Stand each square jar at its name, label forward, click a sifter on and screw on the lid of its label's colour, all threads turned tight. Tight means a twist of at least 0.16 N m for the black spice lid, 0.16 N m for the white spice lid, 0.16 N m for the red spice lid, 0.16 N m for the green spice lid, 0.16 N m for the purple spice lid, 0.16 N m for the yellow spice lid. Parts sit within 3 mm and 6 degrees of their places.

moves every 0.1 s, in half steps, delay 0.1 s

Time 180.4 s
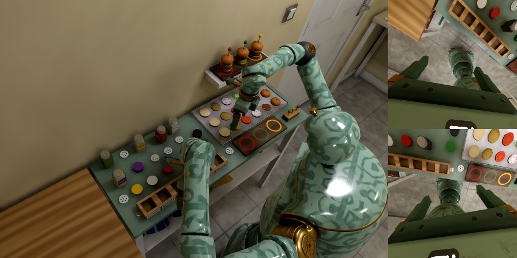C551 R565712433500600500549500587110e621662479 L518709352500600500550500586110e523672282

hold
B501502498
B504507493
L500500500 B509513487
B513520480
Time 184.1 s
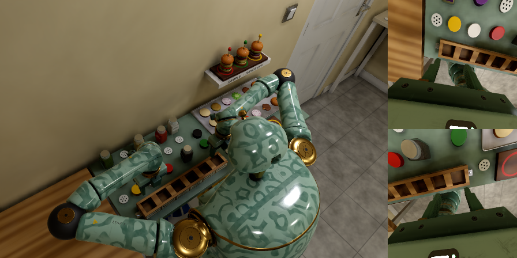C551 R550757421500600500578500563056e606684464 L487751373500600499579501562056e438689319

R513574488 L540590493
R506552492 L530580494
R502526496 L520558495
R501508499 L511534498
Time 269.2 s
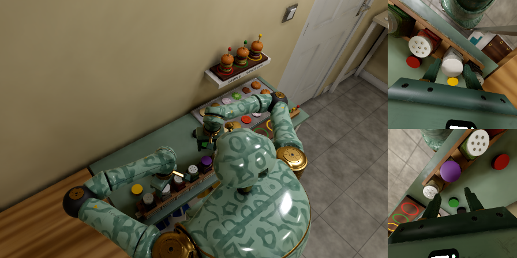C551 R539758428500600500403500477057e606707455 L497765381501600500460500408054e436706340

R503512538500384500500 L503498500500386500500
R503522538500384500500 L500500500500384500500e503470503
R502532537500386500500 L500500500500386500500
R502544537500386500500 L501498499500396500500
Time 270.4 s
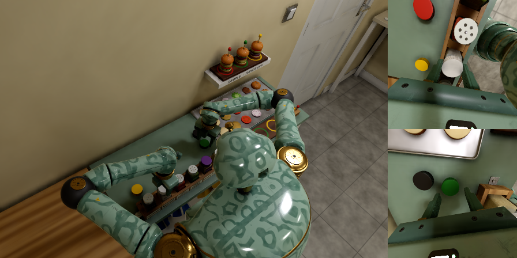C551 R540778451500600500587500451057e610702455 L497765381500600499560499420045e437696341

L499500499501616501500
L499500499501616501500
L500500500500616500500
L500500500500616500500e502540496
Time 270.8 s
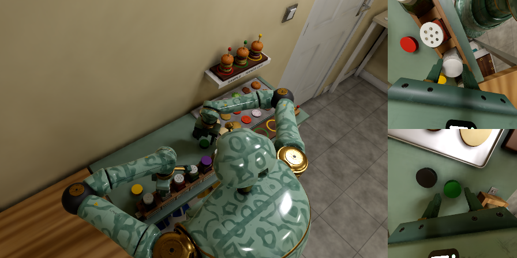C551 R540778453500600500593499464057e610702455 L497765381500600500482500402045e437703340

L499500499500616500500
R500500500 L499500499501614501500
L499500499501614501500
L499500499500616500500e506538497
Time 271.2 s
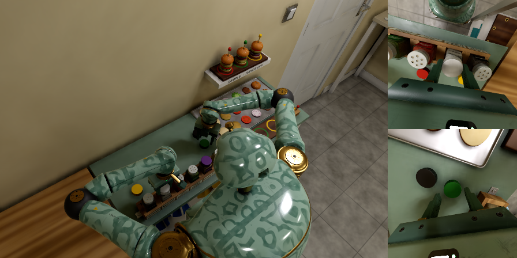C551 R540778453500600500593500464057e609702455 L497765381501600500416501446045e437711339

L499500499499616501500
L499502499500616503500
L501502499501616501500
L500502497500616500500e510542496
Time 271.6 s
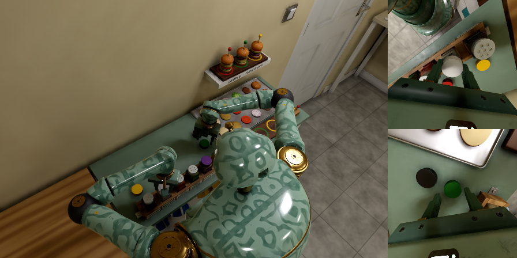C551 R540778453501600500593499464057e609702455 L497765381501600500403501525045e438718339

L499502499500614500500
L499502499500602500500
L500502500499588501500
L500500500499562501500
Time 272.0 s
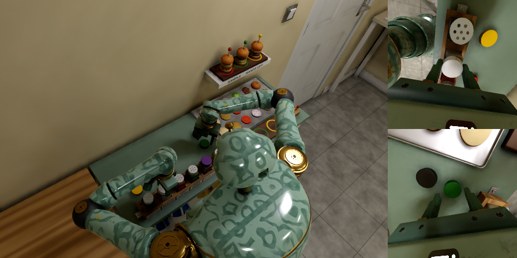C551 R540778453501600500593500464057e609702455 L497765381501600500447500585045e440725338

L501500499500536500500
hold
L501500499500508500500
L501500499
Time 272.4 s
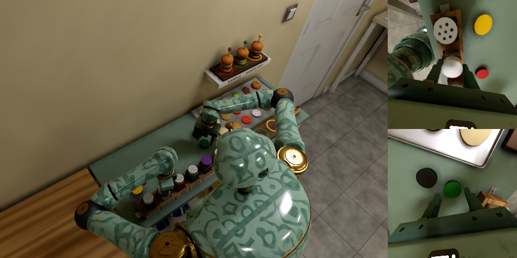C551 R540778453501600500593499464057e609702455 L497765381500600500473500596045e440727338

hold
R501500499 L501500499500500500500e501506499
R501510499501500501500 L501500499500488500500e501504499
R503524500 L501500499500476500511
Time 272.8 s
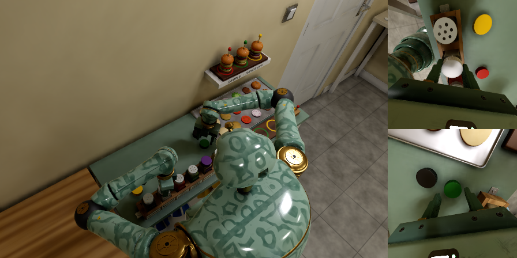C551 R540778453501600500593499464057e609702455 L497765381500600500473500596045e441727338

R503532500 L500500500500480500500
R500534500 L500498500
R500524500 L499484499
R500510500500500500481 L496464496500498500500
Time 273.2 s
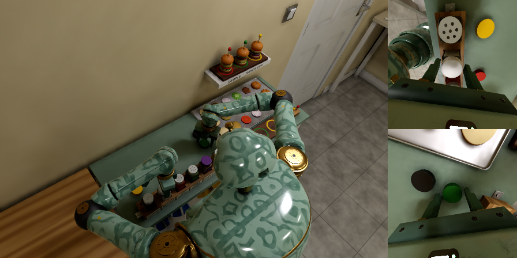C551 R540784453500600500593500464057e609705455 L497765381500600500463500593056e441727338

L478440488500488500500
L453426479500476500500
L422442466501464499500
R499496496500498500500 L400468454500454500500
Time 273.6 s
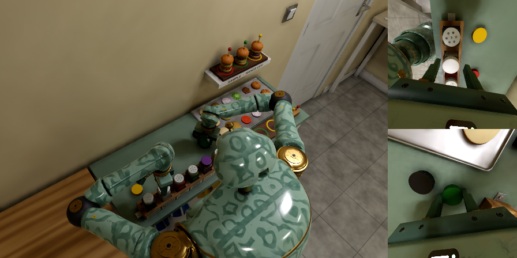C551 R540785453500600500593500464045e609706455 L492754379500600500455500589056e436716336

R495482486500488500492 L386488448499448499500
R488464473500472500500 L383496448500446500500e471494373
R473436445500442500500e474456505 L384500447499446501500e484498378
R462416418501414499500 L384500447499446501500
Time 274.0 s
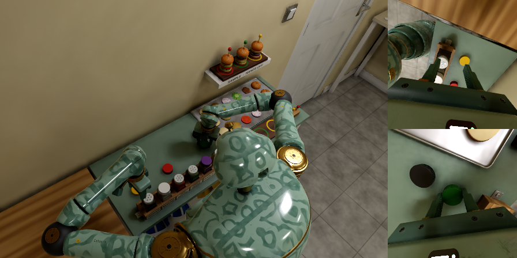C551 R539782450500600500596500473045e608704455 L470750369501600501427500568056e428711311

R454404401501394499500 L386500448499446501500
R451408395500388497500 L393500450499450501500
R450428394499384499500 L421500462499462501500
R451452395499384499500 L450500476500476503500
